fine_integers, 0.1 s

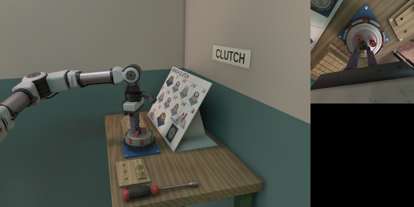R 759 78 79, 0 -1 -100, -76 -65 1, 25. Base. Camera 345 -682 464, 53 79 -31, 82 -57 -2
75908,7784,7892,28504,-13073,-2,2495,0,0,0

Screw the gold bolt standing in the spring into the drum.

75846,7832,7592,29540,-10547,12,0,-10,-5,-4
